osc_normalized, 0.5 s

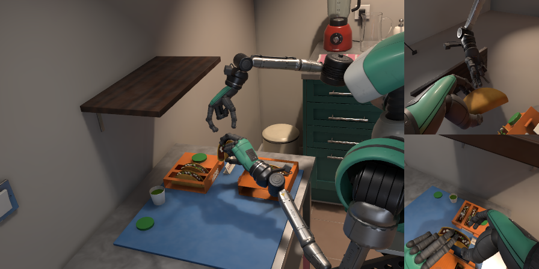R 600 -37 222, -31 32 -90, 94 23 -25, 53, tips 15 13 124, 24 80 125, 6 81 125, -10 40 66, -22 39 59. L 570 11 164, 95 -15 -27, -24 22 -95, 48, tips 15 -10 125, 24 -75 126, 6 -71 126, -11 -43 56, -22 -42 51. Base. Camera -59 988 827, 53 -72 -46, -83 -54 -12

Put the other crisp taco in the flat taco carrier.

[-0.056, 0.071, -0.234, -0.005, -0.007, 0.129, 0.26, -0.002, 0.034, 0.000, 0.000, -0.044, 0.000, 0.000, -0.048, 0.000, 0.000, 0.000, 0.000, 0.000, 0.000, 0.000, 0.000, 0.000, 0.000, 0.000, 0.000, 0.000, 0.31, -0.004, -0.006, -0.004, 0.001, -0.006, -0.001, 0.000, 0.000, 0.000, 0.000, 0.000, 0.000, 0.000, 0.000, 0.000, 0.000, 0.000, 0.000]
